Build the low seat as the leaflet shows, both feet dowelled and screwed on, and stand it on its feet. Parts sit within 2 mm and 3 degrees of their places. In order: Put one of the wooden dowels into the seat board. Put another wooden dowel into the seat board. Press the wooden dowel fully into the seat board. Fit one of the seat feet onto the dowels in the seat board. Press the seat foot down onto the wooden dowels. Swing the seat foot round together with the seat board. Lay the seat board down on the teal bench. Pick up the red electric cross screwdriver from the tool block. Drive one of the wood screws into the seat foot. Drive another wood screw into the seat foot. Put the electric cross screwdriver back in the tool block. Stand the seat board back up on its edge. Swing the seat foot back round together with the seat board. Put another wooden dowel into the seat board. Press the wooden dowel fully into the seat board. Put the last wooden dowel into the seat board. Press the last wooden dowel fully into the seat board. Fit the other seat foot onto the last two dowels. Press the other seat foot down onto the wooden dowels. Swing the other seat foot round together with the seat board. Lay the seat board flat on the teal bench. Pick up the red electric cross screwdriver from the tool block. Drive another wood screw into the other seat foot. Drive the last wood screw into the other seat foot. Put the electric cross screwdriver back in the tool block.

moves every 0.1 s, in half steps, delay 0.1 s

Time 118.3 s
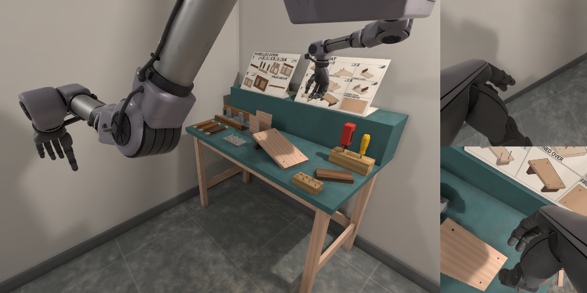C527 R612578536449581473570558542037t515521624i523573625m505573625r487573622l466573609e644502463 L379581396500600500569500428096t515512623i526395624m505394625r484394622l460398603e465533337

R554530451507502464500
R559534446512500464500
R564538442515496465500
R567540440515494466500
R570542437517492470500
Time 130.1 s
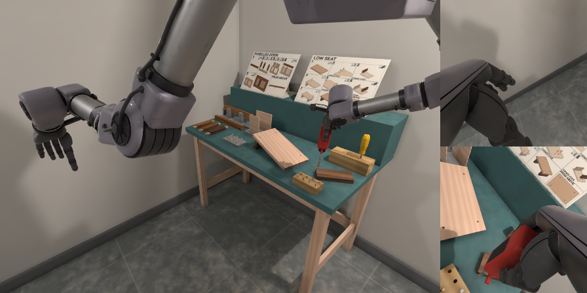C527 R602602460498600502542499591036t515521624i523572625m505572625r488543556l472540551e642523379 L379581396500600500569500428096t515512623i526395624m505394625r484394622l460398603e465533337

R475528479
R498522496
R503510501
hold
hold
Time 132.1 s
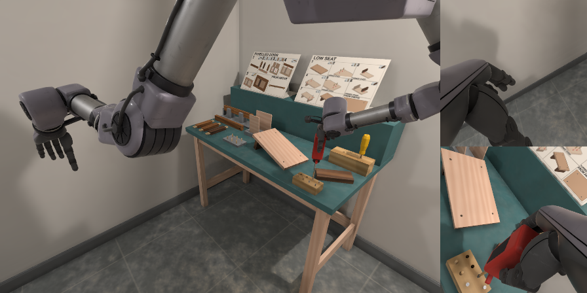C527 R597612457497600500537501593036t515521624i523572625m505572625r488543556l472540551e632528374 L379581396500600500569500428096t515512623i526395624m505394625r484394622l460398603e465533337

hold
hold
R501502497
R501494497
R499486498
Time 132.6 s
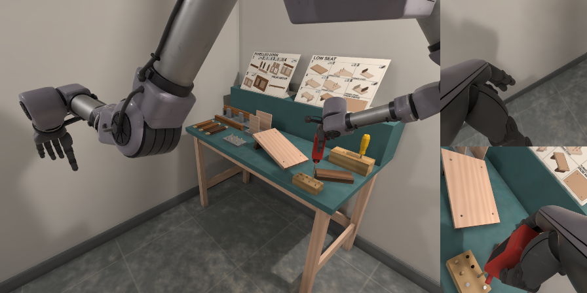C527 R597612456497600500537501593036t515521624i523572625m505572625r488543556l472540551e632528374 L379581396500600500569500428096t515512623i526395624m505394625r484394622l460398603e465533337

R498474501t505534488
R501466502
R503464501
R500462500
R498460501
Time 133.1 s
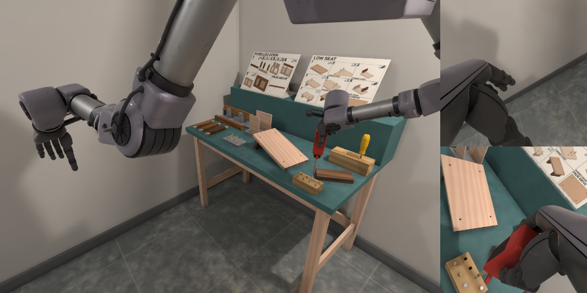C527 R597605456497600499537502593036t516521624i523572625m505572625r488543556l472540551e634526373 L379581396500600500569500428096t515512623i526395624m505394625r484394622l460398603e465533337

R498456501
R499450507
R492448517
R478460548505500502500
R462476579509500505500
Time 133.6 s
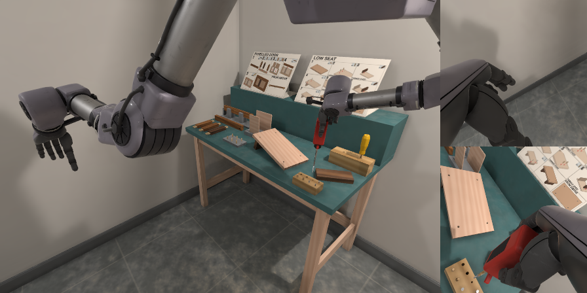C527 R596593459497600500537501593036t516521624i523572625m505572625r488543556l472540551e636524372 L379581396500600500569500428096t515512623i526395624m505394625r484394622l460398603e465533337

R454486596509500505500
R454488596508500503500
R454488596508500503500
R453488594509500505500
R454486596509500505500
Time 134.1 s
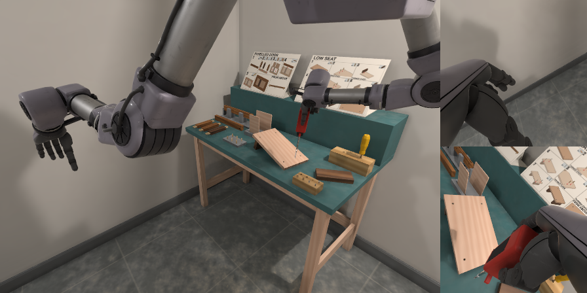C527 R584590483493600507538496593036t516521624i523572625m505572625r488543556l472540551e631535391 L379581396500600500569500428096t515512623i526395624m505394625r484394622l460398603e465533337

R454488596509500505500
R456488595509500505500
R454488596511500504500
R454488596511500504500
R453488594509500505500
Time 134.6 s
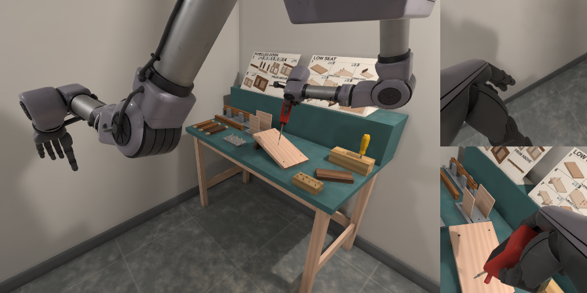C527 R572588508489598515538490592036t516521624i523572625m505572625r488543556l472540551e620541411 L379581396500600500569500428096t515512623i526395624m505394625r484394622l460398603e465533337

R453488594509500505500
R455488593509500505500
R459496587509500505500
R463504577508500503500
R477516546505500502500
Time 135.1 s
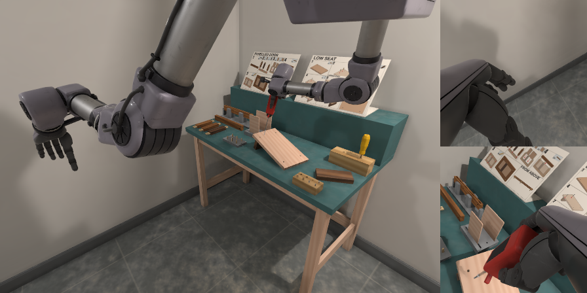C527 R562586530486597521538486591036t516521624i523572625m505572625r488543556l472540551e606543429 L379581396500600500569500428096t515512623i526395624m505394625r484394622l460398603e465533337

R490522518t503535487m500483494
R502518499
R501506497
hold
hold
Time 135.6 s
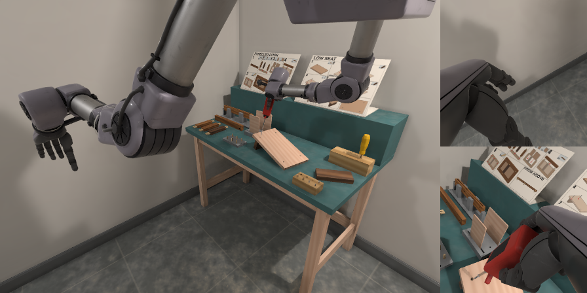C527 R559590536485596523538485591036t515521624i523572625m505572625r488543556l472540551e601543433 L379581396500600500569500428096t515512623i526395624m505394625r484394622l460398603e465533337

R497502499
R496506500502500499500
R494508501
R495510503
R495510504
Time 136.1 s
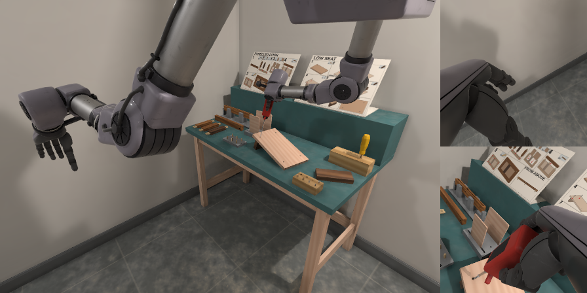C527 R558591536485596523538484591036t515521624i523572625m505572625r488543556l472540551e600543433 L379581396500600500569500428096t515512623i526395624m505394625r484394622l460398603e465533337

R497510503
R499512503
R497512503
R498512505
R498512505
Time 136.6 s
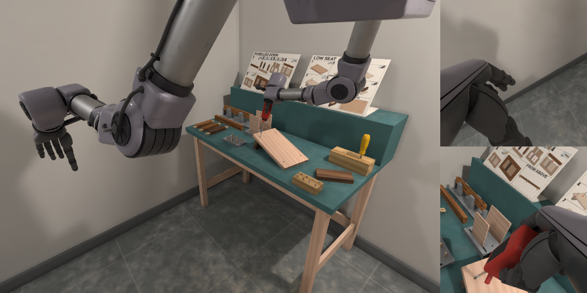C527 R557595536485596523538484591036t515521624i523572625m505572625r488543556l472540551e598543433 L379581396500600500569500428096t515512623i526395624m505394625r484394622l460398603e465533337

R499512503
R497512503
R499510503
R499508503
R499508503
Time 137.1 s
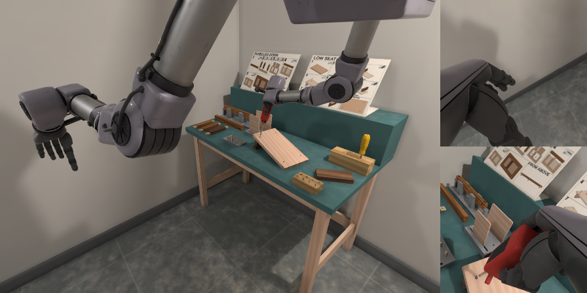C527 R557598537485596524538484591036t515521624i523572625m505572625r488543556l472540551e596543434 L379581396500600500569500428096t515512623i526395624m505394625r484394622l460398603e465533337

R499512503
R498516501
R499518498
R501518497500500500500
hold
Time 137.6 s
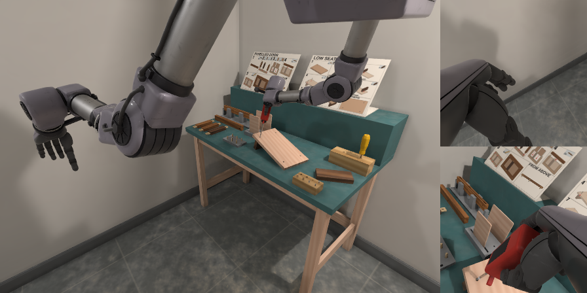C527 R556598538485596524538483591036t513521624i523571625m505572625r488543556l472540551e595543435 L379581396500600500569500428096t515512623i526395624m505394625r484394622l460398603e465533337

Rt505534489
hold
hold
hold
R501516497497502499500
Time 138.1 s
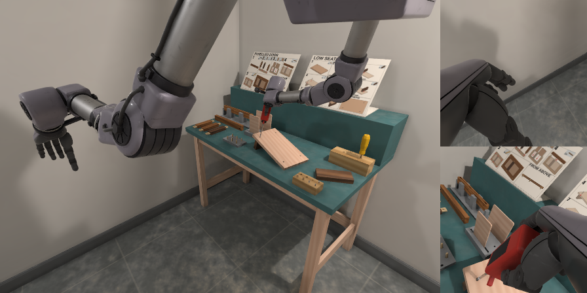C527 R556598538485596524537483591036t512521624i523571625m505572625r488543556l472540551e596543435 L379581396500600500569500428096t515512623i526395624m505394625r484394622l460398603e465533337

R499516498
R499516498
R501518497
R502518499497502497500
R500520500t508535489
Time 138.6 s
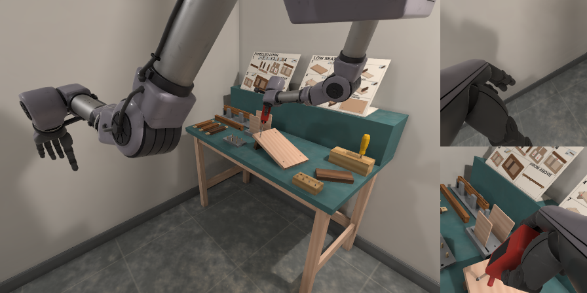C527 R556599539485596524537483591036t511521624i523571625m505572625r488543556l472540551e595542435 L379581396500600500569500428096t515512623i526395624m505394625r484394622l460398603e465533337

hold
R500520496497502499500t506534489
R501522497
R501522497497502499500
R501522497
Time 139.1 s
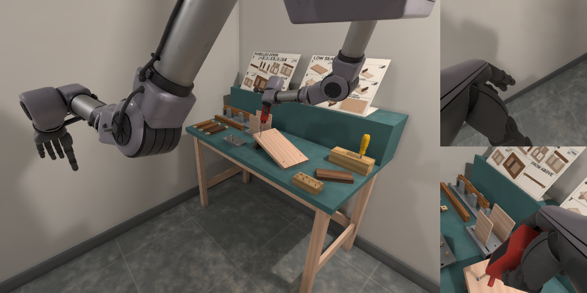C527 R556599540486596523537484592036t511521623i523571625m505572625r488543556l472540551e594542436 L379581396500600500569500428096t515512623i526395624m505394625r484394622l460398603e465533337

R503522497497502497500
R501524497
hold
R502524495
R503526497495504498500
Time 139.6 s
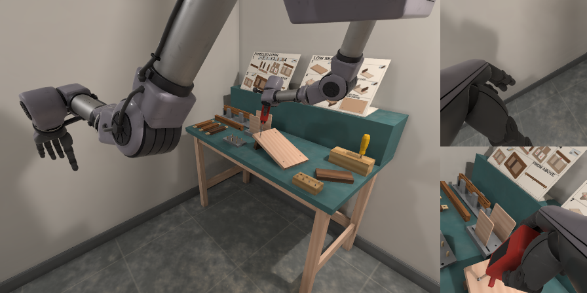C527 R555599540486597522536485592036t510521623i523570625m505572625r488543556l472540551e593542437 L379581396500600500569500428096t515512623i526395624m505394625r484394622l460398603e465533337

hold
R503526497
R504526494497502497500
R504526494
R504528494
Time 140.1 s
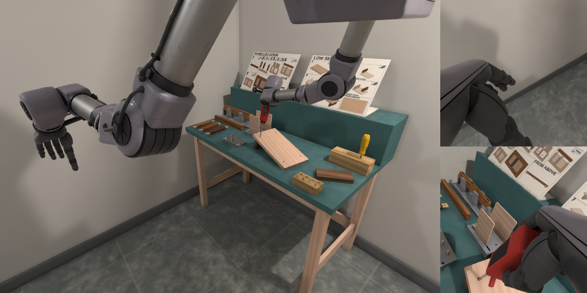C527 R555600541487597520536486592036t510521623i523570625m505572625r488543556l472540551e592542438 L379581396500600500569500428096t515512623i526395624m505394625r484394622l460398603e465533337

R504528494497504497500
R504528494
R504528494
R504528494
R504528494497504497500
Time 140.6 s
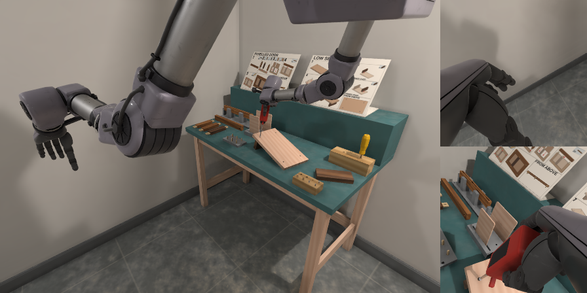C527 R555600541487597519536486592036t509520623i523570625m505572625r488543556l472540551e591541439 L379581396500600500569500428096t515512623i526395624m505394625r484394622l460398603e465533337

R504530494
R506530493497504497500
hold
R506530493497504497500
hold
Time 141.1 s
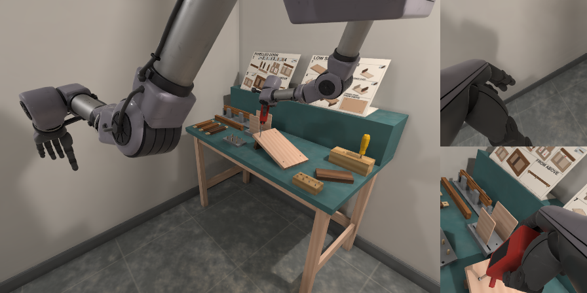C527 R554601542487597519536487592035t509520623i523569625m505572625r488543555l472540551e590541439 L379581396500600500569500428096t515512623i526395624m505394625r484394622l460398603e465533337

R506530493495504498500
R505532491
R506532493
R505532491
R507532490496504495500
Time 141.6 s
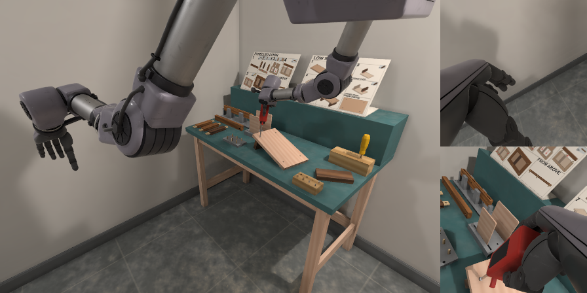C527 R554601542487598518536488593035t509520623i522569625m505572625r488543555l472540551e590541440 L379581396500600500569500428096t515512623i526395624m505394625r484394622l460398603e465533337

R505532491
R505532491
R507534490497506497500
hold
R507534490
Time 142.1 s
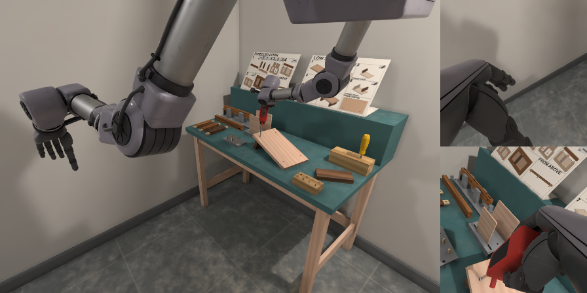C527 R553601543488598517536488593035t508520623i522569625m505572624r488543555l472540551e589541441 L379581396500600500569500428096t515512623i526395624m505394625r484394622l460398603e465533337

R507534490494504496500
R507534490
hold
R508536490
hold
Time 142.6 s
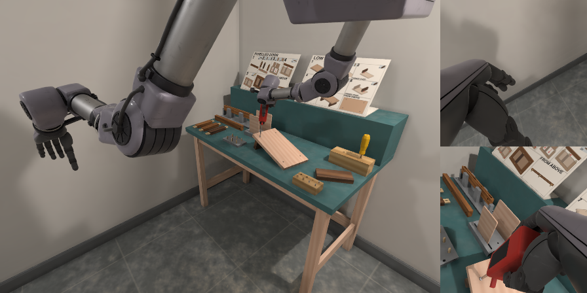C527 R553602543489598516535489593035t508520623i522569625m505572624r488543555l472540551e588540442 L379581396500600500569500428096t515512623i526395624m505394625r484394622l460398603e465533337

R507536490496506495500
hold
R508536490
R510538489
hold
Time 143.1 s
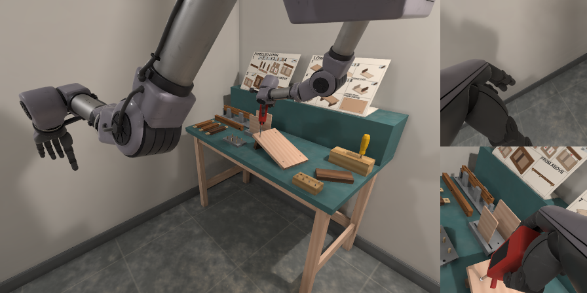C527 R553602544489598515535489593035t508520623i522568624m505572624r488543555l472540551e587540442 L378581396500600500569500428096t515512623i526395624m505394625r484394622l460398603e465533337

hold
hold
R509534487497506497500
R509534487
hold
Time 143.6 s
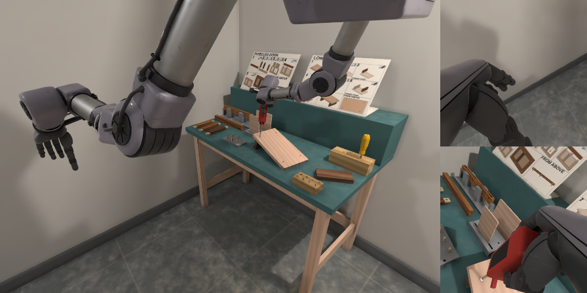C527 R553602544489598515535490593035t508520623i522568624m505572624r488543555l472540551e587540442 L378581396500600500569500428096t515512623i526395624m505394625r484394622l460398603e465533337

hold
hold
hold
hold
hold
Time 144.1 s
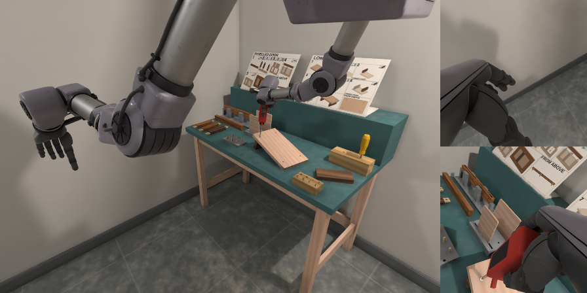C527 R553603544489598515535490593035t508520623i522568624m505572624r488543555l472540551e587540442 L378581396500600500569500428096t515512623i526395624m505394625r484394622l460398603e465533337

hold
hold
hold
hold
hold
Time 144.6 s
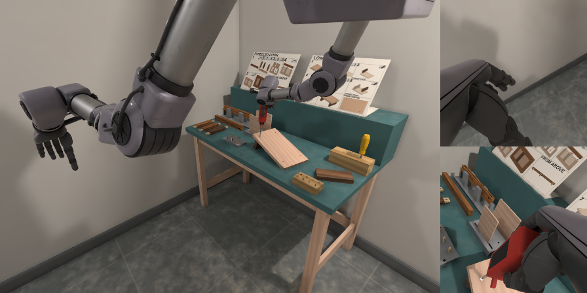C527 R553603544489598515535490593035t508520623i522568624m505572624r488543555l472540551e587540442 L378581396500600500569500428096t515512623i526395624m505394625r484394622l460398603e465533337

hold
R510530489496506495500
hold
R510532489
hold
R510534489
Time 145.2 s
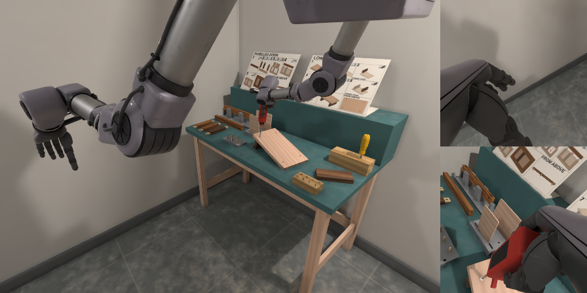C527 R553603544489598515535490593035t507520623i522568624m505572624r488543555l472540551e587540443 L378581396500600500569500428096t515512623i526395624m505394625r484394622l460398603e465533337

hold
R509536487
R511538486
hold
R511538486
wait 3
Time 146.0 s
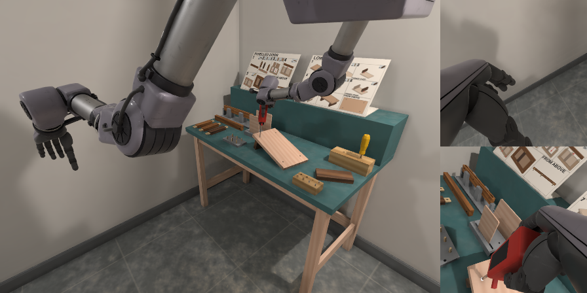C527 R552603544489598515535490593035t507519623i522568624m505572624r488543555l472540551e586540443 L378581396500600500569500428096t515512623i526395624m505394625r484394622l460398603e465533337

R511538486
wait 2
R509532487497506497500
R508526490497504497500
R506520493499504498500
R505514496499504498500
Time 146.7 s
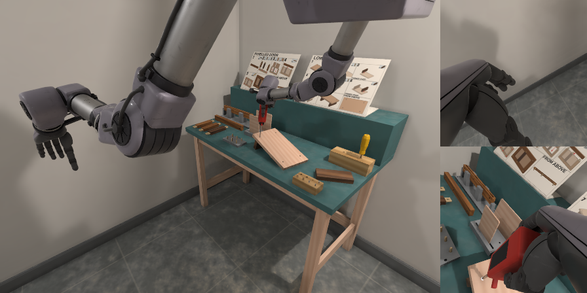C527 R552603544488598515535490593035t507519623i522568624m505572624r488543555l472540551e586540443 L378581396500600500569500428096t515512623i526395624m505394625r484394622l460398603e465533337

R504510498499502498500
R503504501
hold
hold
hold
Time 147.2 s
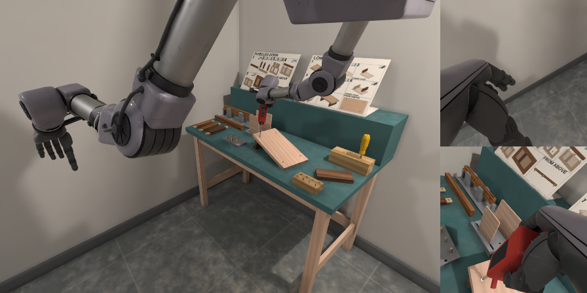C527 R552602545488598514534490594036t508519623i522568625m505572625r488543556l472540551e586539444 L379581396500600500569500428096t515512623i526395624m505394625r484394622l460398603e465533337

R503502497
R503498497
R503492497
R504484494t507535489i499484495
R510480478500500500500
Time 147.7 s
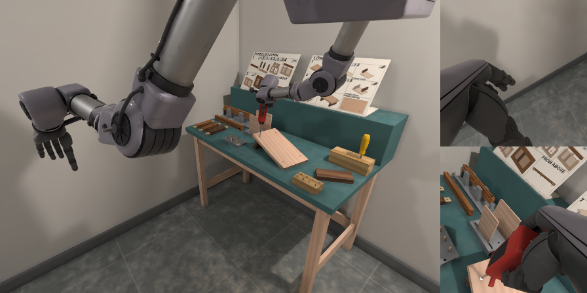C527 R553601544489598514535490593036t511520624i523570625m505572625r488543556l472540551e587540443 L379581396500600500569500428096t515512623i526395624m505394625r484394622l460398603e465533337

R519482456500496500500t504535489
R534492425497494499500
R541500406497494499500
R545504396495492498500
R544506394495492498500
